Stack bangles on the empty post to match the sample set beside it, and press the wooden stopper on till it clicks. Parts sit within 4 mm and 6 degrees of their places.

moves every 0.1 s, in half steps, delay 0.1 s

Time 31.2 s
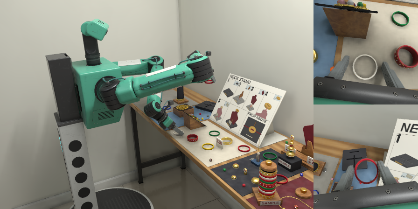C521 R565625672545574549574500433056e535576553 L514680616564574520531500405075e484601690

hold
L496498501
L496500501500500500480
hold
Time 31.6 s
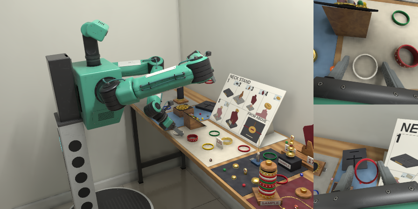C521 R565625672545574550574500433056e535576553 L514680616564574520531500405075e484601690

L498498500
hold
hold
hold
hold
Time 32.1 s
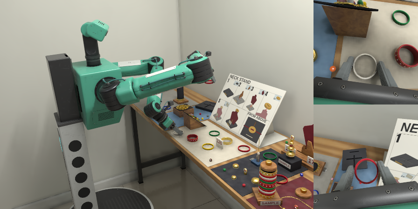C521 R565625672545574549574500433056e535576553 L514680616564574520531500405055e484601690

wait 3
R496496501
hold
hold
R497498503
hold
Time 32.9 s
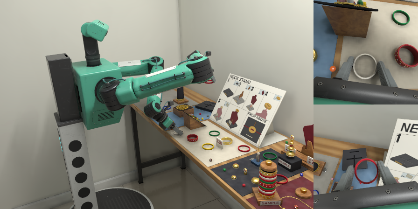C521 R565625672545574549574500433056e535576553 L514679616564574520531500405055e484601690

hold
hold
L497470503
L495442512
L488426536
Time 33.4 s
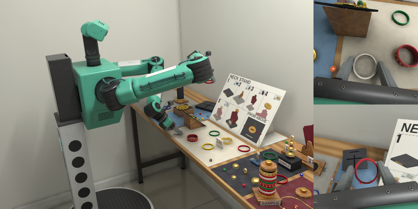C521 R565625673545574550574500433056e535576553 L514676617564574520531500405055e484598692

L480422562500498500500
L477426582e473442583
L479432592500496500500
L482440597
